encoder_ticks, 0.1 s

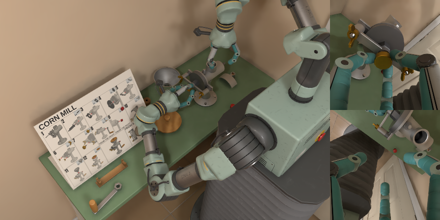R joints 118 24 -91 116 -97 107 -40, 370 -59 339, 0 0 -100, 13 -99 0, 68, tips 0 -42 146, 37 21 146, -36 21 147. L joints 23 25 -27 98 -86 73 -111, 448 4 161, 0 -100 -1, -34 -1 94, 22, tips 0 17 145, 13 -18 146, -17 -4 145. Torso joints 383. Base. Camera -194 713 1227, 46 -41 -79, -66 -75 0
3393,2321,1015,3369,949,3268,1592,68,0,-42,146,37,21,146,-36,21,147,2315,2337,1736,3164,1064,2877,787,22,0,17,145,13,-18,146,-17,-4,145,383,0,0,2048

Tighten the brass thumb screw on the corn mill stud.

3393,2321,1015,3370,949,3268,1592,68,0,-42,146,37,21,146,-36,21,146,2317,2336,1735,3163,1064,2878,781,21,0,18,145,13,-19,146,-18,-4,145,383,0,0,2048
